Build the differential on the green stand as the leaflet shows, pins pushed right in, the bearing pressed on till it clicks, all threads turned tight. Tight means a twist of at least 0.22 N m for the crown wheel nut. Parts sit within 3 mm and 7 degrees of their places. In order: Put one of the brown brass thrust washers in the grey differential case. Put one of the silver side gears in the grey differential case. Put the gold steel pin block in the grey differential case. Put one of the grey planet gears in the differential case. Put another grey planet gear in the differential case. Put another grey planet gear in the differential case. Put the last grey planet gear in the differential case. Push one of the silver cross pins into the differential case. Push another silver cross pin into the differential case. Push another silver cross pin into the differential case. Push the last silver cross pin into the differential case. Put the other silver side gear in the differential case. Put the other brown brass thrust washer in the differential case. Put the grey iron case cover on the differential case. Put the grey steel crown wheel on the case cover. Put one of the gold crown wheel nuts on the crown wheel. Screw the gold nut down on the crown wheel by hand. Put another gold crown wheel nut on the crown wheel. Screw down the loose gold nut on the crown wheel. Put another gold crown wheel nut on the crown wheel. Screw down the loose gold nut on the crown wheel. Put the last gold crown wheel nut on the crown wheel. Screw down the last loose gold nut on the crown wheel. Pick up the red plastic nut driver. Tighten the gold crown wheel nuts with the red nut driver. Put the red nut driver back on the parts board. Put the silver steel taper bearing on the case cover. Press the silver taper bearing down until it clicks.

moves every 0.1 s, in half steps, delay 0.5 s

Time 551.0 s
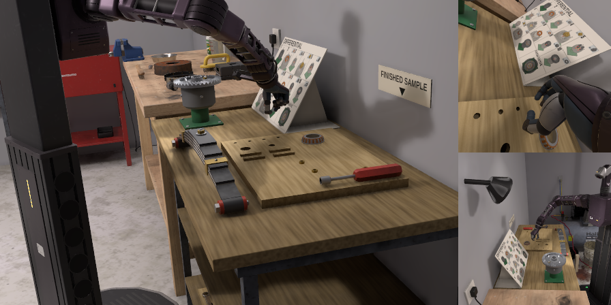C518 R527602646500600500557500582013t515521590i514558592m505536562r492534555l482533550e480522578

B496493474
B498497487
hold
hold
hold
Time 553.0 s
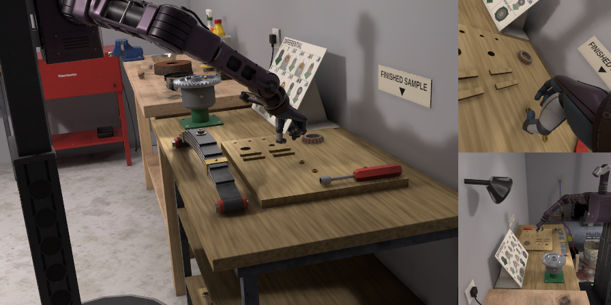C518 R534609598500600500575500566013t515521590i514558592m505536562r492534555l482533550e469528556

hold
hold
hold
hold
hold
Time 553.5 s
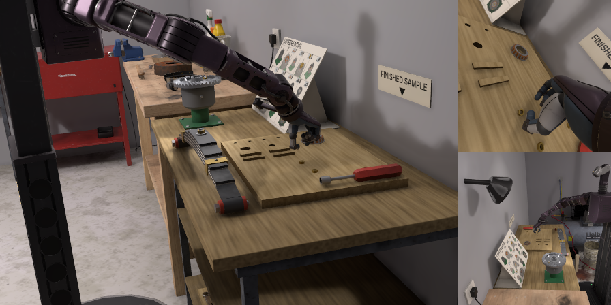C518 R541612597500600500575500566013t515521590i514558592m505536562r492534555l482533550e471533562

R497496504
hold
hold
hold
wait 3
R496516500
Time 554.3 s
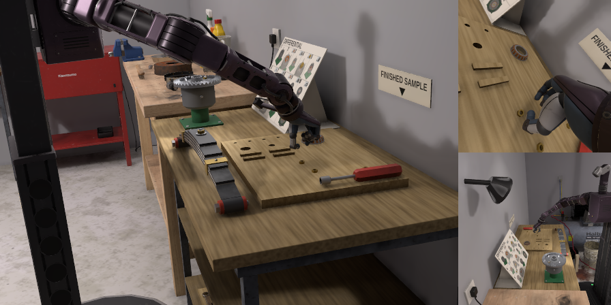C518 R541612598500600500575500566013t515521590i514558592m505536562r492534555l482533550e471533562

R493532499500504500500
R493536499
R495530498
R496524500
R498520501
R498518501
R496516502
R498508501
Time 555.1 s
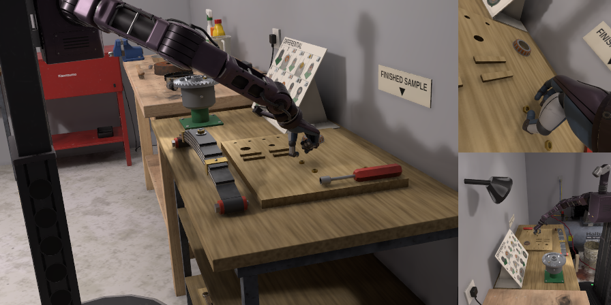C518 R540619597500600500577500564013t515521590i514558592m505536562r492534555l482533550e471538564

hold
R496502502498502501500
Rt500505500i500496501
hold
hold
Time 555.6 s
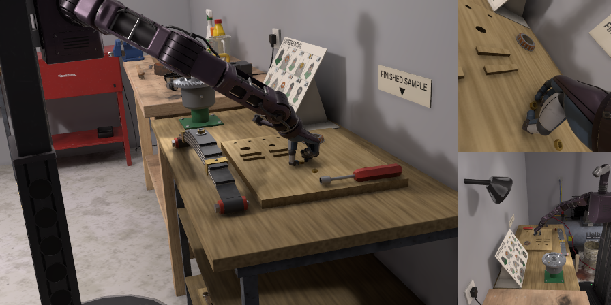C518 R540623597500600500577500564013t515521590i514557591m505536562r492534555l482533550e471542566

Ri500496501
Rt500502500i500496501
Ri500496500
Rt500497500i501496500
Rt500498500i500500501
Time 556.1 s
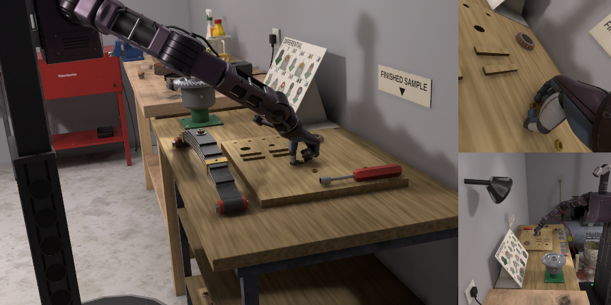C518 R540623597500600500577500563007t515525590i515554591m505536562r492534555l482533550e471542566

Rt500501499i500498499m500500499l501500499
Rt500505498i500497498m500500497r500500497l501500498
R496500502
R498492501i501496499m500500497l501500498
R498484501m500500497r500500498l501500498
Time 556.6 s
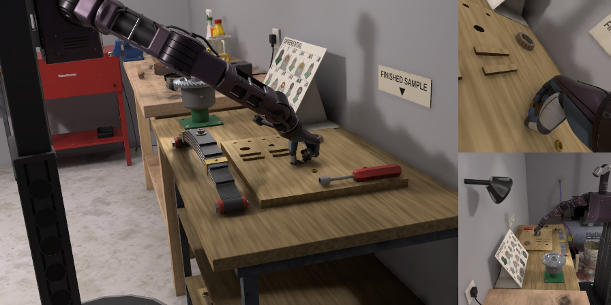C518 R540623597500600500577500563006t515525590i516549591m505536562r492534555l482533550e471542566

R498480501t501504499r500500498
R496478502m500500497r500500498l500500498
R496470502t501505499i501495498r500500498l500500498
R496460506e503464483
R491456522500498500500i500495498m500500498r500500498l500500498e506456486
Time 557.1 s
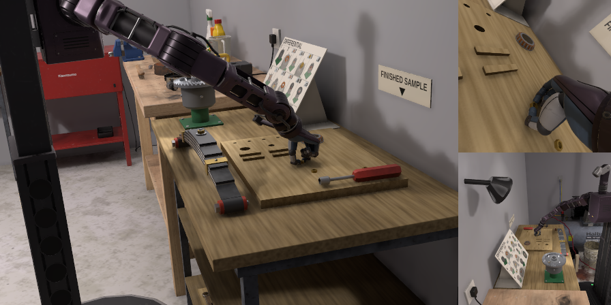C518 R540623597500600500577501564003t514527589i516549591m506536559r492534553l483533548e471541566

R481454543
R468452568500498500500
R457450587500496500500m500501498r500501499l500501499
R454450598
R453450600500496500500
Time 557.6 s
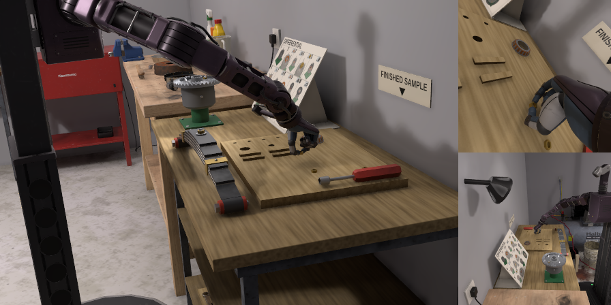C518 R539615598500600500577500564003t515527590i516549591m506536555r492534550l483533545e472533562

R455448599
R453448600501496502500r499501499l500501499
R453450600
R455450599500496500500
R457450596e525486543
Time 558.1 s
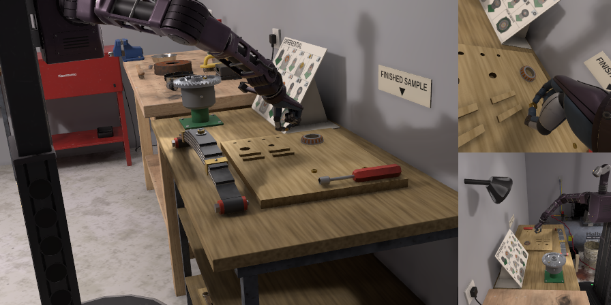C518 R530602620500600499575500566004t515527590i515549591m506537553r492534548l482534544e475523562

R461456585500496500500
R468466567
R478476546
R489488523
R495496507
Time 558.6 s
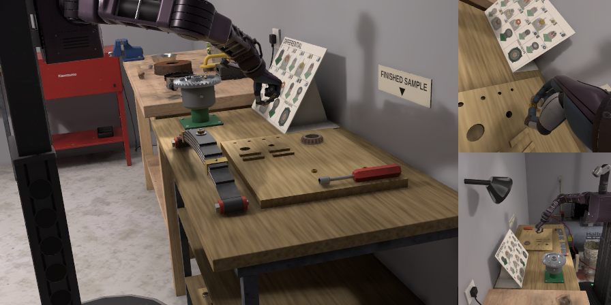C518 R519589645500600499573500568004t515527590i515549591m506537553r491535547l482535543e479521570

hold
hold
hold
hold
hold
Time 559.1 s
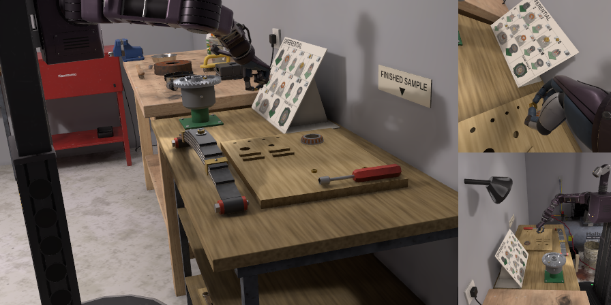C518 R514584655500600499572501569004t515527590i515549591m506537553r491535547l482535543e482520576

R498500501
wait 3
B499504505
B497517519
B493533537
B490545550
B489546553
B492539545
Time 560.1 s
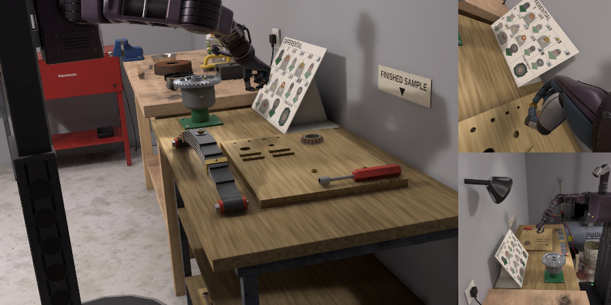C518 R514584655500600499572501569004t515527590i515549591m506537553r491535547l482535543e482520577

B495524528
hold
hold
hold
hold
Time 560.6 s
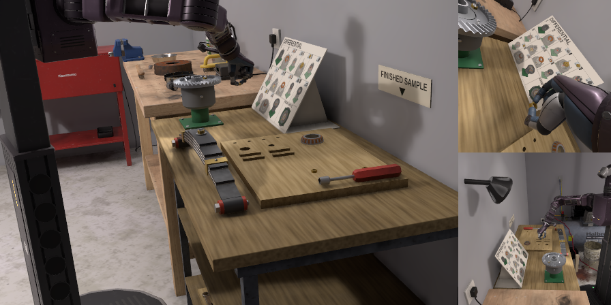C518 R497584691500600499561501579004t515527590i515549591m506537553r491535547l482535543e477520610

hold
hold
hold
hold
R491482509
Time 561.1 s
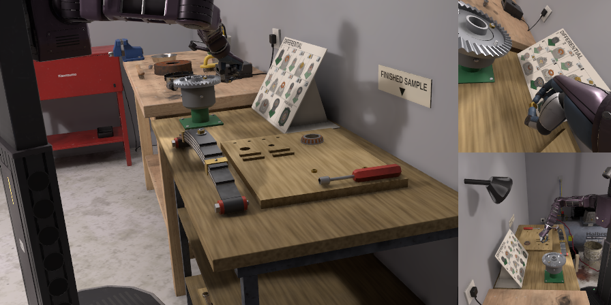C518 R495585695500600500559500581004t515527590i515549591m506537553r491535547l482535543e477520612

R478466524
R460462550500498500500
R446468572500496500500
R438480588500496500500
R434492594500496500500e502502592
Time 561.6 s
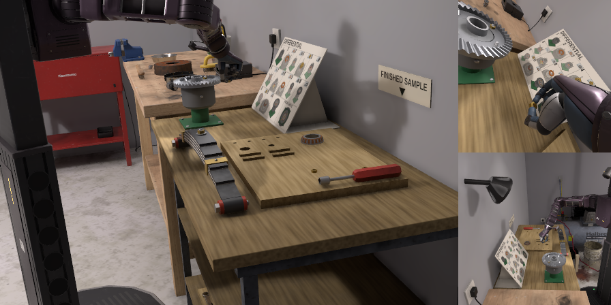C518 R494584696500600499559501581004t515527590i515549591m506537553r491535547l482535543e477520613

R432498599502496499500t499504499i501494497r500501499l500501500e496502602
R432498599502496499500
R431500597500496500500
R432502595500496500500
R436514588500496500500
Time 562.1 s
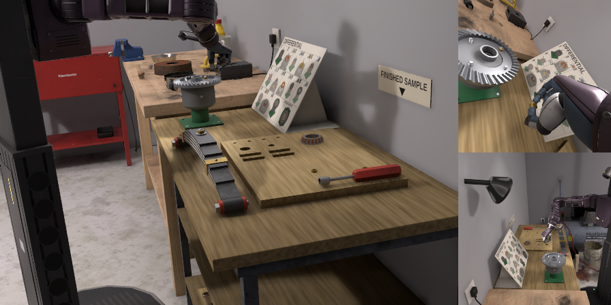C518 R484577709500600499557500582004t515527590i515549591m506537553r491535547l482535543e478519624

R444528578502496499500e465522579
R460536555e470524557
R475532532502498499500e479520535
R488520512
hold
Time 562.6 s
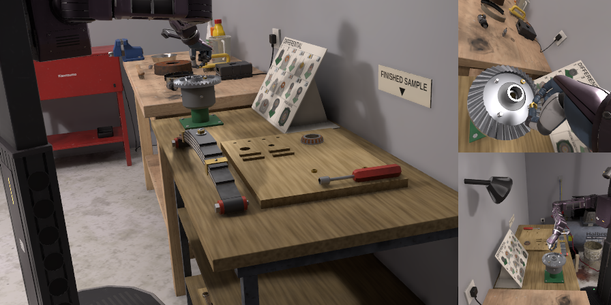C518 R467577735500600499554501584004t514527591i515548591m506537553r491536547l481536543e474521651

hold
hold
hold
hold
Rt501505498i501495497
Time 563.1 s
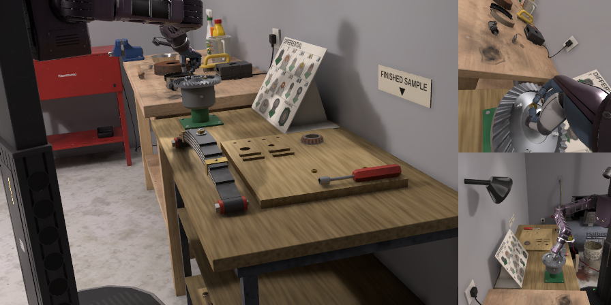C518 R459584747500600500552500585004t514527591i515548591m506537553r491536547l481536543e468526664

hold
hold
R497498499
hold
hold
hold
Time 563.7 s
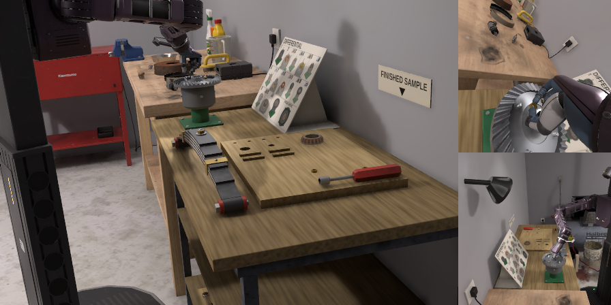C518 R459584747500600500552500585004t514527591i515548591m506537553r491536547l481536543e468526664

R490504503501500497500
R481506507503500496500
R477508507505500496500
R478508506505500496500
R485510505
R493508503
R498506501
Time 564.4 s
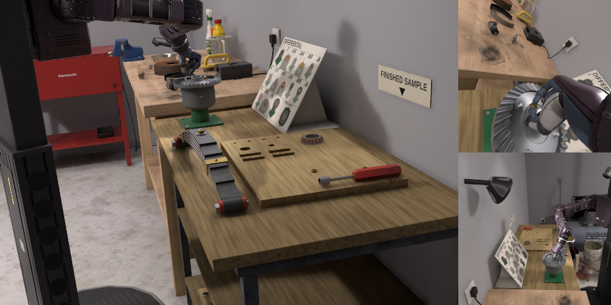C518 R457585748501600501552499585004t514527591i515548591m506537553r491536547l481536543e467526665

hold
R497500499
hold
hold
R497502499
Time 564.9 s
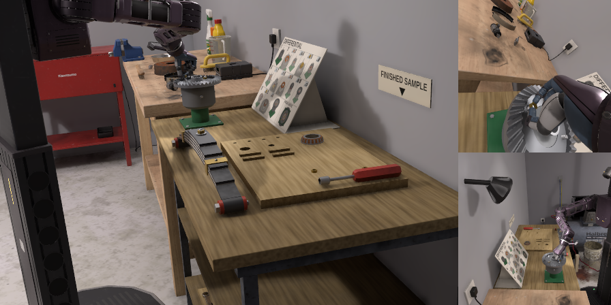C518 R455587749503600503552496585004t514527591i515548591m506537553r491536547l481536543e466529666

R497502499502502499500
R497504499
R498504501500500500500
hold
R496502500
R496502500
R497502499
